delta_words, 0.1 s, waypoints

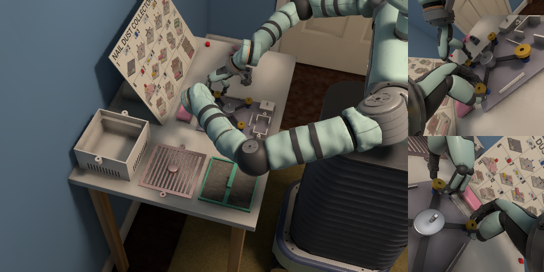R 52 1118 1074, 1 100 0, -99 1 12, 21, tips 11 22 104, 20 55 105, 5 55 105. L 21 1119 967, -1 100 -2, -24 -2 -97, 21, tips 12 -21 104, 20 -55 106, 6 -55 106. Base. Camera 1166, 1 78 62, 100 -1 0

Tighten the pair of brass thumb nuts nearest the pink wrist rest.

R right 0 ccw 25 open 6t500497500i500504500m500504500 L right 1 tipaway 1 ccw 25 open 6t500503500i500495500m500496499 B500500500
